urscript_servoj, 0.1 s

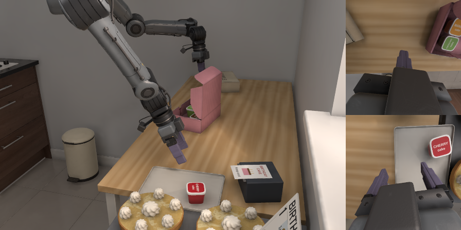R joints 7 79 -68 106 -5 -33 103, 312 -470 104, 41 -12 -91, -28 -96 0, 84. L joints 33 12 -10 60 -74 -69 37, 573 212 163, 12 -9 -99, -64 -77 0, 0. Torso joints 695. Base. Camera 110 -1399 648, 17 90 -39, 98 -19 -2
servoj([0.1159, 1.3869, -1.1789, 1.8506, -0.0828, -0.5716, 1.7991]) # right
rq_move(28) # right
servoj([0.5727, 0.2039, -0.1781, 1.0405, -1.2842, -1.2027, 0.6515]) # left
rq_move(255) # left
set_torso([0.695])
set_base([0.000, 0.000, 0.0000])

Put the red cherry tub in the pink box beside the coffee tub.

servoj([0.0941, 1.4404, -1.1810, 1.7569, -0.0530, -0.4123, 1.7675]) # right
set_base([0.000, 0.000, -0.0004])
